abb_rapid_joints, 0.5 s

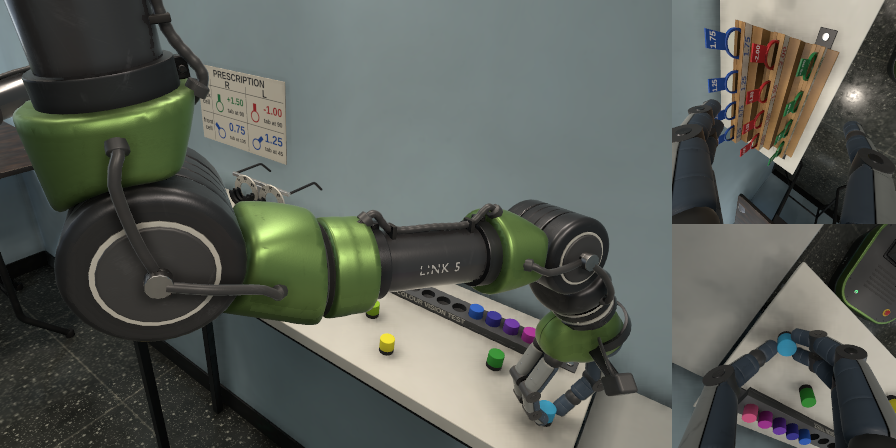R joints 43 -2 87 -11 -48 -163, 382 -522 27, -2 3 -100, -56 83 3, 13, tips 0 -15 146, 12 16 147, -12 16 147. L joints 0 -4 102 0 -109 0, 482 221 99, 48 0 -88, -88 0 -48, 126, tips 0 75 145, 12 -74 147, -12 -74 147. Torso joints 805. Base. Camera -77 -451 472, 79 38 -48, 45 -89 3
T_ROB_R: MoveAbsJ [43.1,-1.8,86.8,-10.8,-48.0,-162.6], vmax, fine, tool0;
T_ROB_R: g_MoveTo 13.5;
T_ROB_R: Set_thumb [0.0,-14.8,146.1];
T_ROB_R: Set_index [11.5,15.9,147.0];
T_ROB_R: Set_middle [-11.5,15.6,146.8];
T_ROB_L: MoveAbsJ [0.0,-4.0,101.9,0.0,-109.3,0.0], vmax, fine, tool0;
T_ROB_L: g_MoveTo 126.1;
T_ROB_L: Set_thumb [0.0,75.2,145.4];
T_ROB_L: Set_index [11.5,-74.1,146.5];
T_ROB_L: Set_middle [-11.5,-74.1,146.5];
Set_torso [804.7];
Set_base [0.0,0.0,0.0];

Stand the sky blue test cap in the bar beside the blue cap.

T_ROB_R: MoveAbsJ [42.0,-2.4,91.1,-10.2,-51.8,-163.4], vmax, fine, tool0;
T_ROB_R: g_MoveTo 0.0;
T_ROB_R: Set_thumb [0.0,-1.5,139.6];
T_ROB_R: Set_index [11.5,6.1,142.9];
T_ROB_R: Set_middle [-11.5,6.7,142.6];
Set_base [-0.1,0.1,0.0];
